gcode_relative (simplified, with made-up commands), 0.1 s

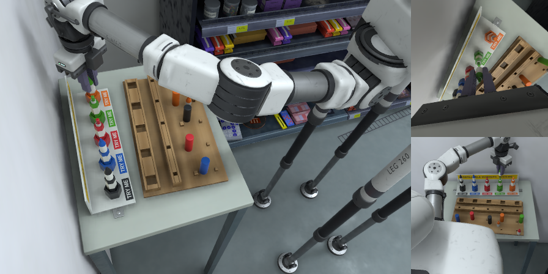R 832 -205 158, -1 1 -100, -70 -71 0, 16. Base. Camera 787 392 776, -25 -52 -82, -95 28 11

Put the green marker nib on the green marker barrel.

G91 G1 X0.4 Y0.0 Z-1.4 A0.0 B0.0 C0.0 S7.7
